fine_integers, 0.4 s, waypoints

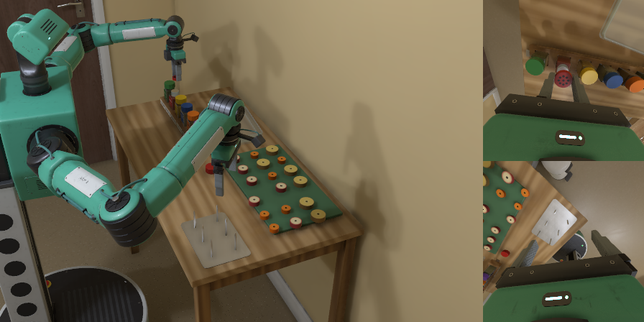R 502 -401 285, 0 0 -100, -56 -83 0, 110. L 565 506 172, -1 0 -100, 12 -99 0, 35. Base. Camera 151 -1577 1154, 26 79 -55, 95 -31 1
50184,-40120,28480,-30040,9124,61,11000,56482,50586,17240,-31356,-1855,144,3527,0,0,0

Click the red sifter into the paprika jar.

50182,-40128,28474,-30030,9122,70,11000,55370,50365,13293,-31353,-1858,156,2362,-1,-22,0
